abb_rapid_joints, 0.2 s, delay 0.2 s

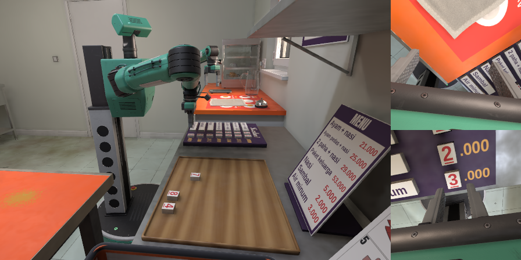R joints 108 45 -113 138 90 -74 99, 374 -163 96, 0 0 -100, -14 -99 0, 34. L joints 102 52 -84 111 -77 101 -84, 520 242 254, 0 -1 -100, 56 -83 0, 110. Torso joints 566. Base. Camera 376 -1246 424, 2 95 -32, 100 -2 -2
T_ROB_R: MoveAbsJ [107.6,45.1,-113.2,138.4,90.2,-73.6,98.8], vmax, fine, tool0;
T_ROB_R: g_MoveTo 33.9;
T_ROB_L: MoveAbsJ [102.3,51.6,-83.9,111.4,-76.7,101.5,-84.3], vmax, fine, tool0;
T_ROB_L: g_MoveTo 110.0;
Set_torso [566.5];
Set_base [0.0,0.0,0.0];

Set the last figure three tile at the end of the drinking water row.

T_ROB_R: MoveAbsJ [114.1,56.8,-111.3,137.6,98.0,-79.7,96.9], vmax, fine, tool0;
T_ROB_R: g_MoveTo 73.8;
